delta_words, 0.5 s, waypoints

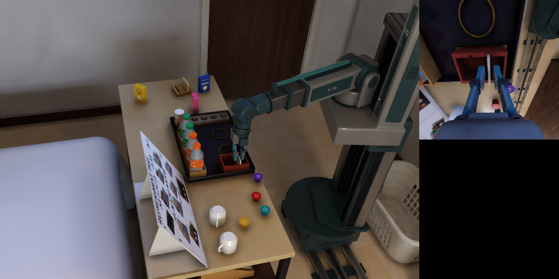R 158 1160 1242, 0 100 0, 97 0 24, 17. Base. Camera 1225, 2 66 75, 100 -4 0

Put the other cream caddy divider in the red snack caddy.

R left 21 up 47 away 49 ccw 1 open 5
